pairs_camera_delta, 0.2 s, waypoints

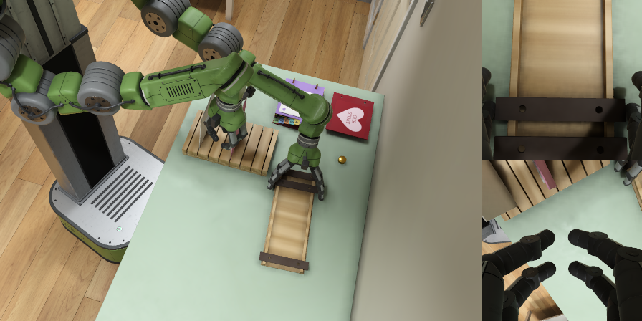R -42 -62 1193, -9 48 87, 74 62 -26, 12, tips 19 -14 146, 18 14 146, -18 14 146, -18 -14 146. L 164 82 1358, -15 86 48, -98 -21 6, 126, tips 19 76 146, 18 -76 146, -18 -78 145, -18 77 146. Base. Camera 1219, 6 -52 -85

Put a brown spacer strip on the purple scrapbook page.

R: position x=-1 y=+0 z=+0 grip=+1 thumb thumb_x=+0 thumb_y=+0 thumb_z=+0 index index_x=+0 index_y=+0 index_z=+0 middle middle_x=+0 middle_y=+0 middle_z=+0 ring ring_x=+0 ring_y=+0 ring_z=+0 | L: position x=+0 y=+1 z=+1 rotation rx=+0.0 ry=+0.0 rz=-0.1 thumb thumb_x=+0 thumb_y=-2 thumb_z=+1 index index_x=+0 index_y=+5 index_z=+0 middle middle_x=+0 middle_y=+4 middle_z=+1 ring ring_x=+0 ring_y=-5 ring_z=+0 | base forward=+0 left=+0 turn_left=+0.0
